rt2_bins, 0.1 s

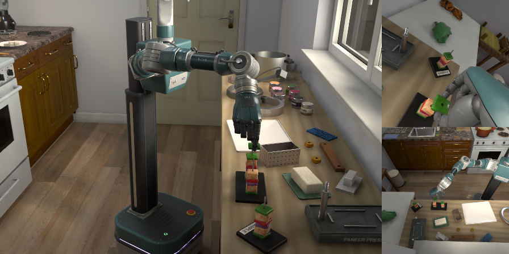R 711 -459 1021, 9 6 -99, 49 -87 -1, 16, tips 15 26 124, 15 67 125, 7 45 63, -10 42 56, -22 42 51. Base. Camera 1142 -1424 1500, -51 77 -38, 83 56 1

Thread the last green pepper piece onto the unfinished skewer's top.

0 130 124 127 128 128 128 254 128 128 128 128 128 128 128 128 128 128 128 128 128 128 128 128 128 128
